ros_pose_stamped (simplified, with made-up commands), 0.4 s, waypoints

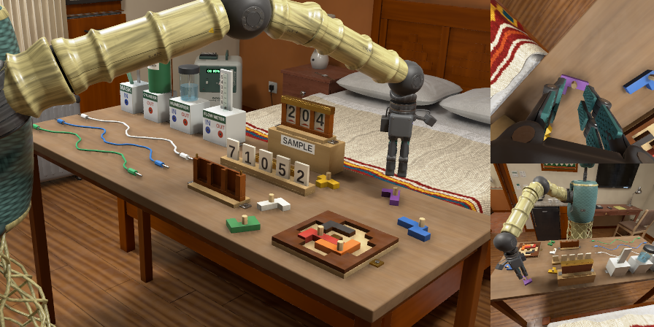R 997 -417 94, 1 0 -100, -77 -63 -1, 34. Camera -189 -1414 665, 54 76 -36, 82 -57 1
pose: {position: {x: 0.9965, y: -0.4171, z: 0.0937}, orientation: {x: -0.903, y: 0.429, z: -0.005, w: 0.004}}
gripper: {position: 0.0342}

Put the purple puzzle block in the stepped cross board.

pose: {position: {x: 0.9960, y: -0.4223, z: 0.0375}, orientation: {x: -0.903, y: 0.429, z: -0.004, w: 0.004}}
